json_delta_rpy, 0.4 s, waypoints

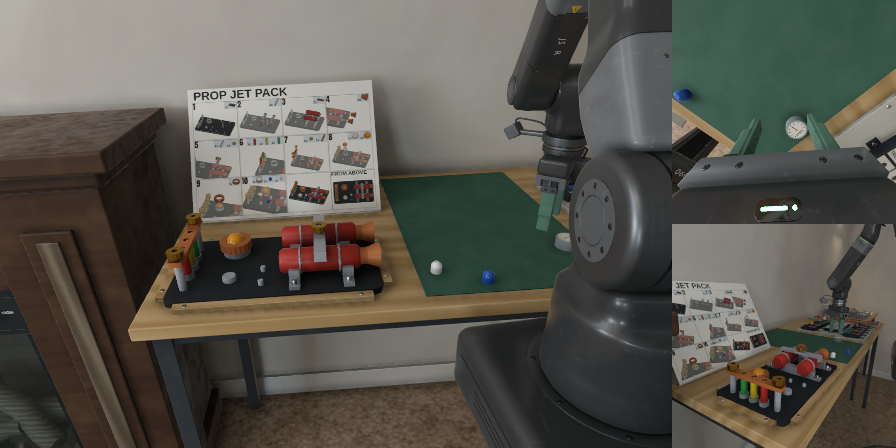R 427 -146 866, 0 1 -100, 72 -69 0, 65. Camera -235 312 1229, 89 -9 -45, -13 -99 -4

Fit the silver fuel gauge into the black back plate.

{"arm": {"position": {"x": -4.2, "y": -41.0, "z": -21.8}, "rotation": {"roll": -0.3, "pitch": -0.1, "yaw": 3.0}}}
